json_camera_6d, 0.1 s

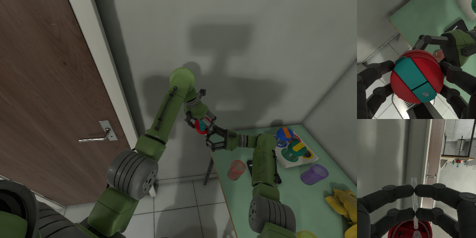R 127 88 730, -96 -7 27, -21 79 -57, 0, tips 18 -10 130, 18 6 130, -18 6 130, -18 -10 131. L 105 26 671, 37 60 71, 77 23 -59, 64, tips 18 40 146, 18 -40 146, -18 -37 146, -18 38 147. Base. Camera 807, 0 -68 -73
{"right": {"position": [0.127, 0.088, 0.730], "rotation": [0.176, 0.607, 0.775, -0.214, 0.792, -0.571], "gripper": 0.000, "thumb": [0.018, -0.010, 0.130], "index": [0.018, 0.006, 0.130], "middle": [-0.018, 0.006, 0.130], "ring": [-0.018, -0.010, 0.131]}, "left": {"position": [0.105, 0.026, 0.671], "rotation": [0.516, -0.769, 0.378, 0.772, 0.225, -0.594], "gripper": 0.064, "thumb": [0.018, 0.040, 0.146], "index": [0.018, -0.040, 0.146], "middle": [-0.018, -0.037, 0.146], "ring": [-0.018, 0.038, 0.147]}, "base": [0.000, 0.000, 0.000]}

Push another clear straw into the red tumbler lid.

{"right": {"position": [0.125, 0.085, 0.727], "rotation": [0.175, 0.606, 0.776, -0.210, 0.793, -0.572], "gripper": 0.000, "thumb": [0.018, -0.005, 0.127], "index": [0.018, -0.005, 0.123], "middle": [-0.018, -0.005, 0.122], "ring": [-0.018, 0.005, 0.121]}, "left": {"position": [0.105, 0.026, 0.671], "rotation": [0.516, -0.769, 0.378, 0.772, 0.226, -0.594], "gripper": 0.048, "thumb": [0.017, 0.026, 0.144], "index": [0.022, -0.018, 0.142], "middle": [-0.014, -0.020, 0.143], "ring": [-0.014, 0.019, 0.143]}, "base": [0.000, 0.000, 0.001]}
